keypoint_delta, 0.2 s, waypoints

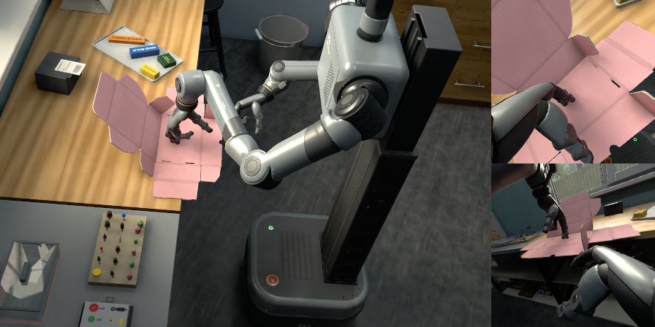R 146 1355 1372, -6 59 -81, -100 -8 1, 50, tips 17 1 123, 28 92 125, 6 43 75, -13 40 67. L -24 1289 1266, 53 85 -4, 84 -53 -8, 96, tips 17 11 122, 29 -101 125, 6 -104 123, -12 -32 90. Base. Camera 2095, 8 74 67, 99 -11 0

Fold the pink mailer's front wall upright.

R459522505495495496504496497t500501501i500500499m500500499r500500500 L499522499508486498516498497t500500500i502486494m500506504r500500500 B500500500
